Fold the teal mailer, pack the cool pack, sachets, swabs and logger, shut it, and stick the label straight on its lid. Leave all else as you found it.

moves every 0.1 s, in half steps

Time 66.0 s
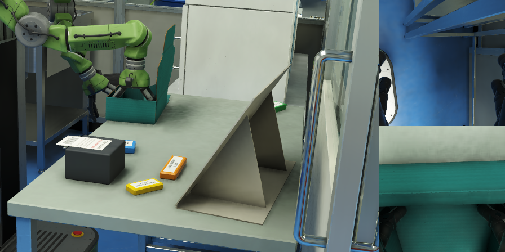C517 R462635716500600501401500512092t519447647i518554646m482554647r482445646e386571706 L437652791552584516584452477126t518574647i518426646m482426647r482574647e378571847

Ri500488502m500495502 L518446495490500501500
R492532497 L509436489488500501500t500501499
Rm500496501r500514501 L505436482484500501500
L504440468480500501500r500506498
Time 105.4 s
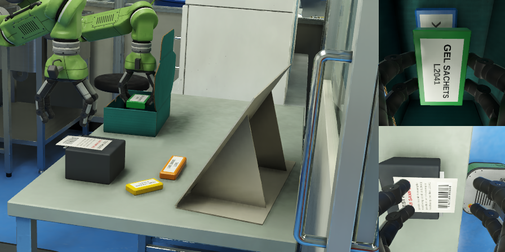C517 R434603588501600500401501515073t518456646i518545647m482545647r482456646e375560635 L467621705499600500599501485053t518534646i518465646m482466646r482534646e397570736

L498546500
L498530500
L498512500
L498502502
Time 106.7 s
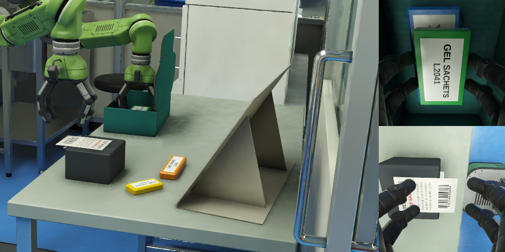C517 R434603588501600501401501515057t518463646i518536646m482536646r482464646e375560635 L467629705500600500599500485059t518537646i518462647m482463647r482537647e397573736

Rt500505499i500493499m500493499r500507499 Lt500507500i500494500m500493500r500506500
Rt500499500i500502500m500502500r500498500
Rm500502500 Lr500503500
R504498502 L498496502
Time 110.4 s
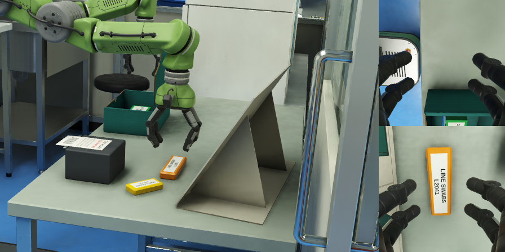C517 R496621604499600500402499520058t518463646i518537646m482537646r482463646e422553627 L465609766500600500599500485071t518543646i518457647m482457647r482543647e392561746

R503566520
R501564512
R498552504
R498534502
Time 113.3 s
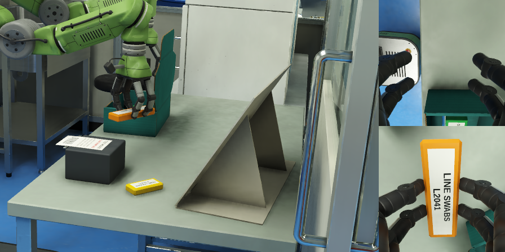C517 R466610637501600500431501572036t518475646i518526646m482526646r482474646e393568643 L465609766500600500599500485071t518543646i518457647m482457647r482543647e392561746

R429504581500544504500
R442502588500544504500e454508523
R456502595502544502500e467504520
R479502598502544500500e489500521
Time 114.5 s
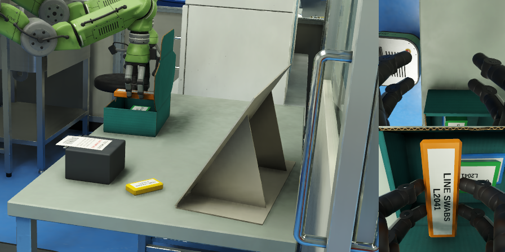C517 R467611695499600500514501599035t518475646i518526646m482526646r482474646e398569663 L465609766500600500599500485071t518543646i518457647m482457647r482543647e392561746

R505498516502508500500 L498498498
hold
hold
hold
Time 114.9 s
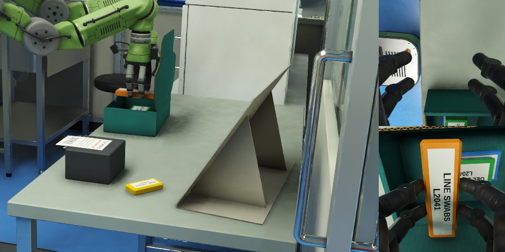C517 R467611696500600500516500599035t518475646i518526646m482526646r482474646e400569664 L465609766500600500599500485071t518543646i518457647m482457647r482543647e392561746

hold
R500498500
hold
hold
hold
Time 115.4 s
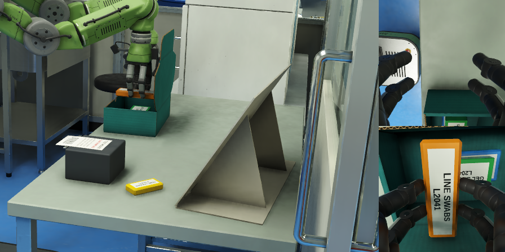C517 R467611696500600500516500599035t518475646i518526646m482526646r482474646e400569664 L465609766500600500599500485071t518543646i518457647m482457647r482543647e392561746

R496534496
R496566496
R496564498
R498540500
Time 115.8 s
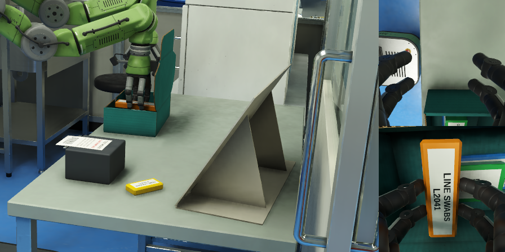C517 R467621696499600500516500599035t518475646i518526646m482526646r482474646e398573664 L465609766500600500599500485071t518543646i518457647m482457647r482543647e392561746

R498520498
hold
hold
hold
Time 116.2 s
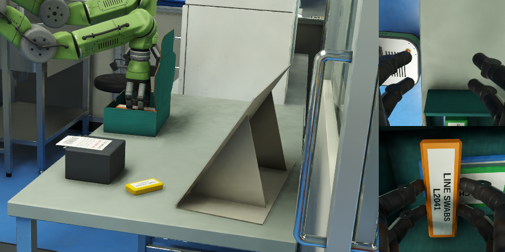C517 R467624696500600500516500599035t518475646i518526646m482526646r482474646e398574663 L465609766500600500599500485071t518543646i518457647m482457647r482543647e392561746

hold
Rt500504499i500494499m500494499r500506499
Rt500499500i500499500m500499500r500501500
Ri500501500m500501500r500499500
Rt500499500i500502500m500502500r500499500
Rt500498500i500502500m500502500r500498500
Rt500497500i500503500m500503500r500497500
Rt500494500i500506500m500506500r500494500
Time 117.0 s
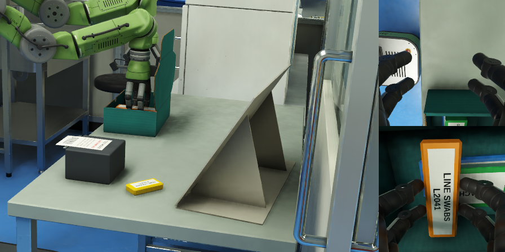C517 R467624696500600500516500599042t518471646i518529646m482529647r482471646e398574663 L465609766500600500599500485071t518543646i518457647m482457647r482543647e392561746

Rt500494500
Rm500504500r500496500
hold
R498486500
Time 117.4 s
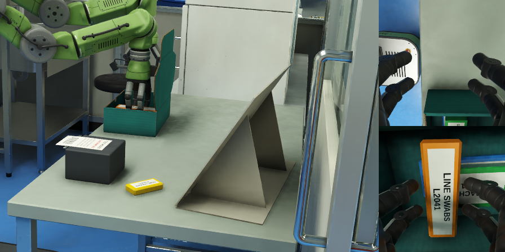C517 R467624696500600500516500599052t518466646i518534646m482534647r482466646e398574663 L465609766500600500599500485071t518543646i518457647m482457647r482543647e392561746

R498462500r500499500
R493446486500498500500
R486446467500494500500
R474460442500490500500
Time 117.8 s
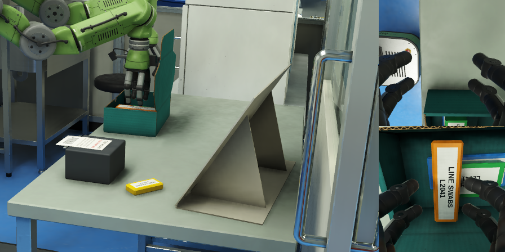C517 R466615693500600500514500599053t518466646i518534646m482534647r482466646e397572662 L465609766500600500599500485071t518543646i518457647m482457647r482543647e392561746

R464478416500484500500
R459492401498482500500
R459496397498482500500
R467498396498482502500
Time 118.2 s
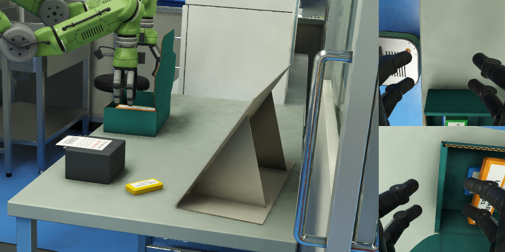C517 R458611673501600501501499600053t518466646i518534646m482534647r482466646e387573653 L465609766500600500599500485071t518543646i518457647m482457647r482543647e393561746

R477498395498480502500
R489498397498480500500
R501498396498482500500
R511498397498482502500
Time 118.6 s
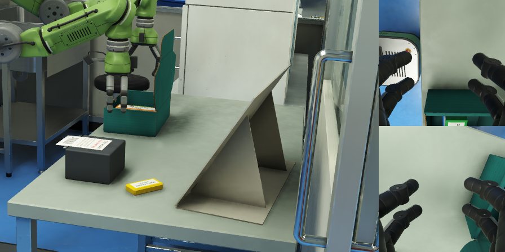C517 R456611651500600501487499599053t518466646i518534646m482534647r482466646e382572647 L465609766500600500599500485071t518543646i518457647m482457647r482543647e393561746

R517498397498482500500
R519496396498482500500
R519496396498482500500
R521496398498482500500
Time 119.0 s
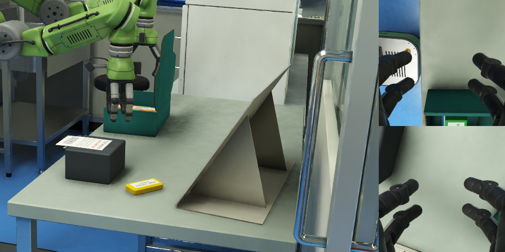C517 R460610629499600501474499596053t518466646i518534646m482534647r482466646e387569642 L465609766500600500599500485071t518543646i518457647m482457647r482543647e393561746

R519496398498484498500
R519496396498484498500
R519496396500482500500
R521494398500482500500
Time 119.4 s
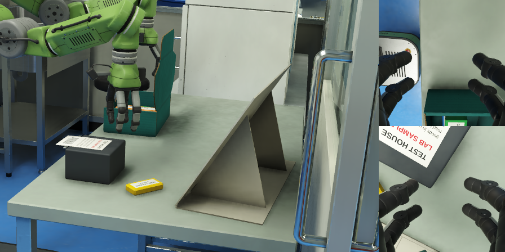C517 R464610607499600501461499592053t518466646i518534646m482534647r482466646e395565633 L465609766500600500599500485071t518543646i518457647m482457647r482543647e392561746

R521494398498482498500
R519494400498482498500
R519496400498482498500e538468447
R521496398498482498500e538462445
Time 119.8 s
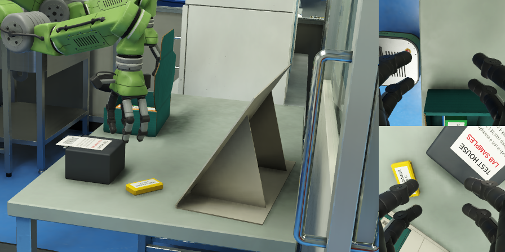C517 R469609585499600501449499586053t518466646i518534646m482534647r482466646e403559622 L465609766500600500599500485071t518543646i518457647m482457647r482543647e392561746

R521494398498482498500
R515494423498488498500
R505496464498494498500
hold
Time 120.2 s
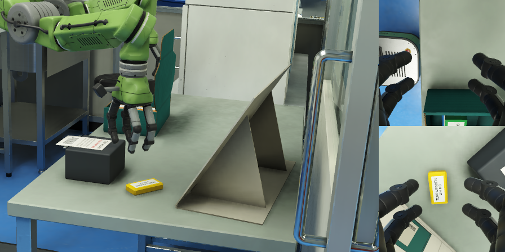C517 R472609569499600501441499581053t518466646i518534646m482534647r482466646e409552612 L465609766500600500599500485071t518543646i518457647m482457647r482543647e392561746

hold
hold
R500498502
hold
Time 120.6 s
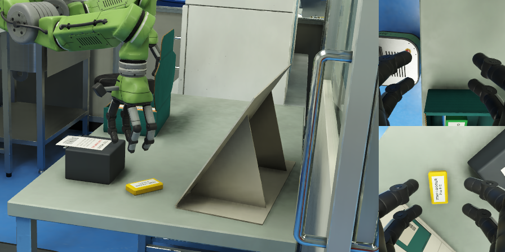C517 R472609569500600500441500581053t518466646i518534646m482534647r482466646e409553613 L465609766500600500599500485071t518543646i518457647m482457647r482543647e392561746

L500500500
hold
hold
hold
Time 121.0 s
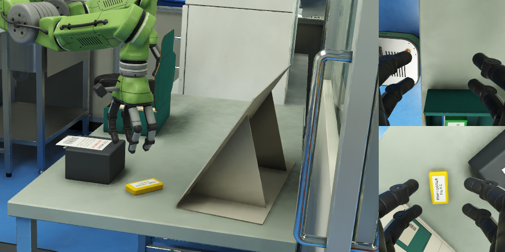C517 R473609569500600500441500581053t518466646i518534646m482534647r482466646e409553613 L465609766500600500599500485071t518543646i518457647m482457647r482543647e392561746

R525514514500498500500t500498500i500503500m500503500r500497500
R550534527500496500500
R544552523
R523566512
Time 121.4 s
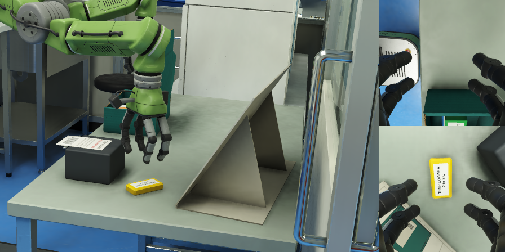C517 R481617573499600500440499580057t518464646i518537646m482536647r482463646e415552613 L466609766500600500599500485071t518543646i518457647m482457647r482543647e393561746

R507578508
R498578504
R496566500
R496548500
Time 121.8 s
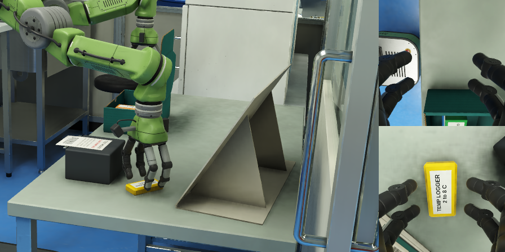C517 R481633573499600500440499580057t518464646i518537646m482537647r482463646e416555612 L465609766500600500599500485071t518543646i518457647m482457647r482543647e392561746

R496526500
R498508502
hold
hold
hold
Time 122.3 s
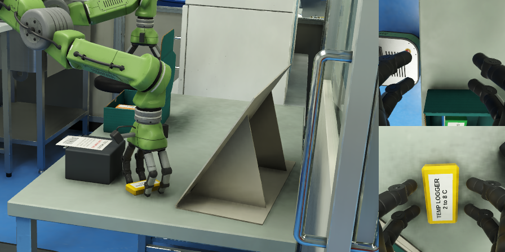C517 R481635573500600500440500580057t518464646i518537646m482537647r482463646e417556612 L465609766500600500599500485071t518543646i518457647m482457647r482543647e392561746

hold
hold
R496498502500498500500
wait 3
Rt500505500i500495500m500494500r500505500
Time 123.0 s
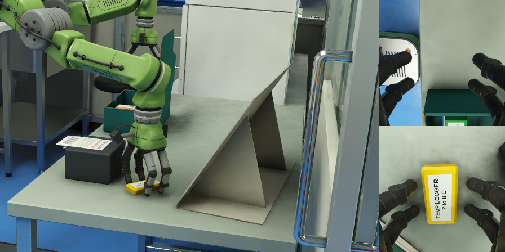C517 R481635573500600500439500579057t518464646i518537646m482537647r482463646e416556612 L465609766500600500599500485071t518543646i518457647m482457647r482543647e392561746

Rt500511500i500489500m500489500r500511500
Rt500512500i500488500m500488500r500512500
Rt500511500i500488500m500488500r500512500
Rt500502499i500497499m500496499r500503499
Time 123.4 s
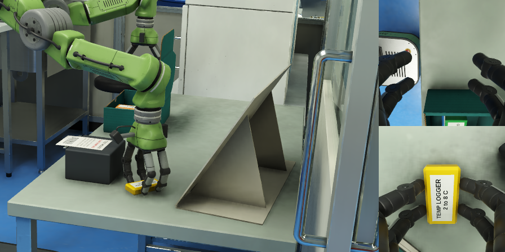C517 R481635573500600500439500579037t518475647i518527647m482526647r482474647e416556612 L465609766500600500599500485071t518543646i518457647m482457647r482543647e392561746

Rt500504498i500492498m500492497r500507498
Rt500508497i500487496m500487496r500512496
hold
R498476500m500489497
R498436500i500489497
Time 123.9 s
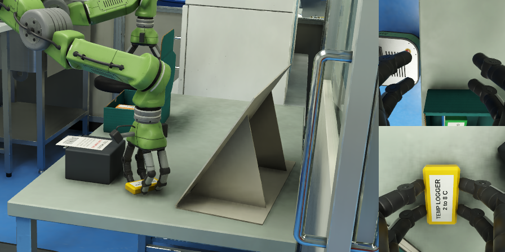C517 R481633573500600500439500579036t518474646i518526646m482525646r482474646e416556613 L465609766500600500599500485071t518543646i518457647m482457647r482543647e392561746

R498410502
R498402502
R495412514500504500500
R489432537500512500500
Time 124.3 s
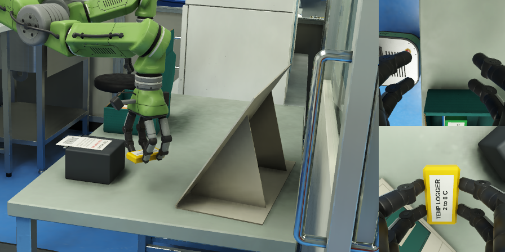C517 R481614574501600500440501580036t518474646i518526646m482525646r482474646e414553614 L465609766500600500599500485071t518543646i518457647m482457647r482543647e392561746

R478460566500520502500
R472480592502526502500
R467494609502530502500
R466498613500532502500
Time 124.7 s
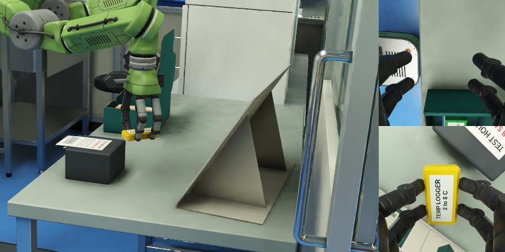C517 R476609592501600500455501589036t518474646i518526646m482525646r482474646e406559625 L465609766500600500599500485071t518543646i518457647m482457647r482543647e392561746

R466500613500534502500
R468500613502534502500
R468500613502534502500
R468500613502534502500
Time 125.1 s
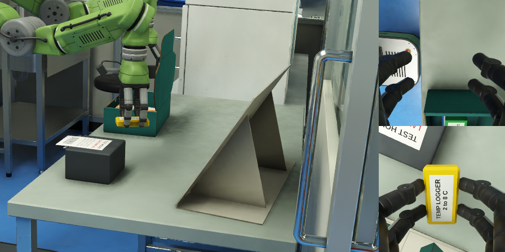C517 R469609616500600499479501598036t518474646i518526646m482525646r482474646e397566636 L465609766500600500599500485071t518543646i518457647m482457647r482543647e393561746

R466500613502532500500
R466500611502532500500
R466500613502534502500e466504534 Le502502500
R466500613502534502500e468496530 Le502504500
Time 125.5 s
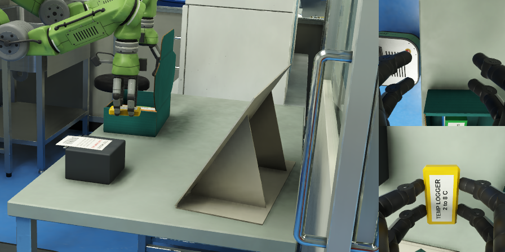C517 R462609639500600499504501600036t518474646i518526646m482525646r482474646e388569644 L465609766500600500599500485071t518543646i518457647m482457647r482543647e393561746

R474500586502526500500e477496522 Le502504500
R487500541
R495500510
hold
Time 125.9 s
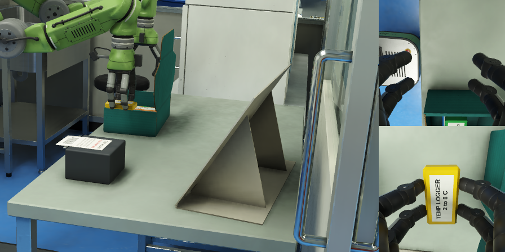C517 R459609651501600500515500599036t518474646i518526646m482525646r482474646e385569647 L465609766500600500599500485071t518543646i518457647m482457647r482543647e393562746

hold
hold
R498498500 B499501500
B495507500
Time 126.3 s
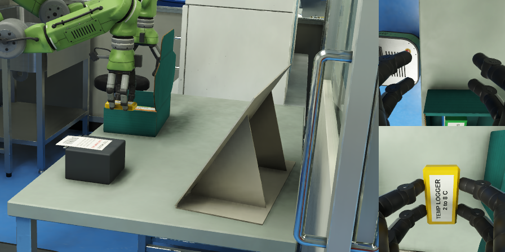C517 R459609651500600500515500599036t518474646i518526646m482525646r482474646e385569647 L465609766500600500599500485071t518543646i518457647m482457647r482543647e393562746

B488520501
B481533501
R495494512498500500500 B475542502
B472547502
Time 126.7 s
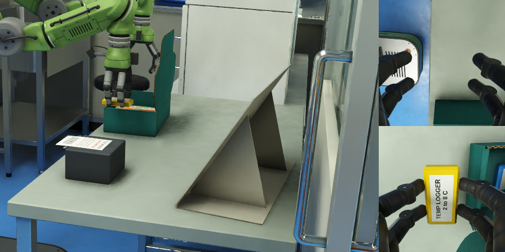C517 R454609664500600501515499599036t518474646i518526646m482525646r482474646e380568661 L461609779500600500599500485071t518543646i518457647m482457647r482543647e388562759

B472546502
B476540501
B483528501
B492514501
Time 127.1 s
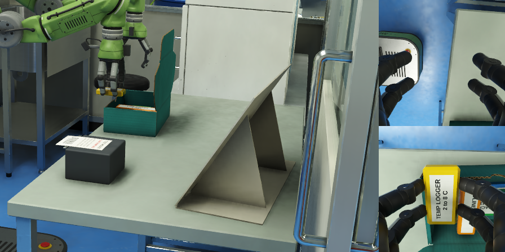C517 R447608686500600499514501599036t518474646i518526646m482525646r482474646e374568680 L453609802500600499599500485071t518543646i518457647m482457647r482543647e381562779

hold
hold
hold
hold
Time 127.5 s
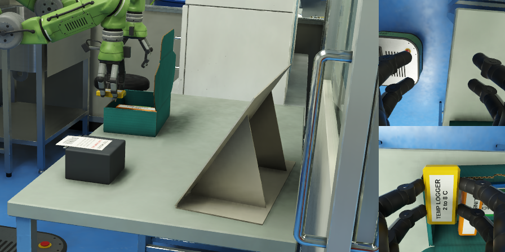C517 R448609684500600501514499599036t518474646i518526646m482525646r482474646e374568681 L454609799500600500599500485071t518543646i518457647m482457647r482543647e381562779

hold
hold
hold
hold
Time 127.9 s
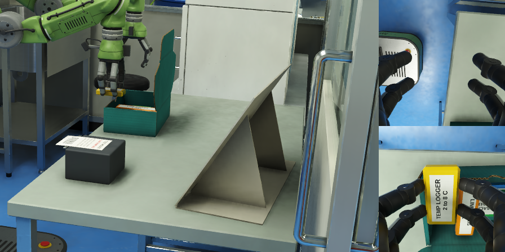C517 R448608686500600500514500599036t518474646i518526646m482525646r482474646e374568681 L453609801500600500599500486071t518543646i518457647m482457647r482543647e381562780

hold
R502500502
R518500527
R534502552
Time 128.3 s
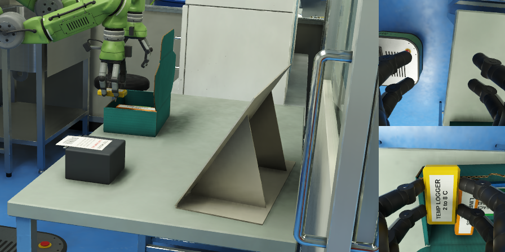C517 R450609688500600500514500599036t518474646i518526646m482525646r482474646e376568682 L453609800500600500599500485071t518543646i518457647m482457647r482543647e381562780

R542504563
R547506565500502500500
R546504563
R546504561
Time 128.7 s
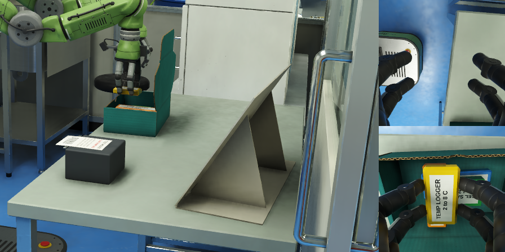C517 R460610701499600500515501599036t518474646i518526646m482525646r482474646e387567687 L454609801500600500599500486071t518543646i518457647m482457647r482543647e381562780

R544504561
R540502559
R525500536
R507498512
